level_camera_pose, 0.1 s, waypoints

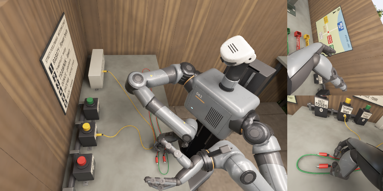R 157 903 418, -6 94 -33, -94 6 33, 6, tips 17 30 108, 25 63 109, 6 44 75, -13 40 67. L 72 516 209, -92 -8 38, 38 -39 84, 96, tips 17 13 122, 29 -106 123, 6 -107 125, -18 -107 121. Base. Camera 931, 5 73 68, 100 -6 0
R539726355494594467406506533006t500500500i500500500m500500500r500500500 L518629302408492538538461584096t500500500i500500500m500500500r500500500 B500500500

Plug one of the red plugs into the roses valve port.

R539727355495594467406507533007i500501501r500500499 L518629303408492538538461584096
